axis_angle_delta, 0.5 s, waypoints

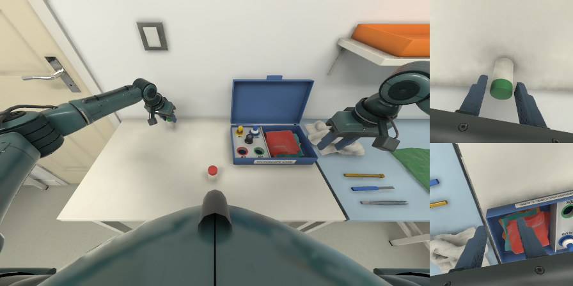R 394 -349 162, 14 1 -99, 0 100 1, 44. L 658 217 53, 38 -11 -92, 27 96 -1, 41. Base. Head 0 48. Camera 108 0 491, 67 0 -74, 0 -100 0

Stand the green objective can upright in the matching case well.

left position: 0.0 0.0 0.0; gripper: 3.5
base: 0.0 0.0 0.0
head: -0.1 -0.1
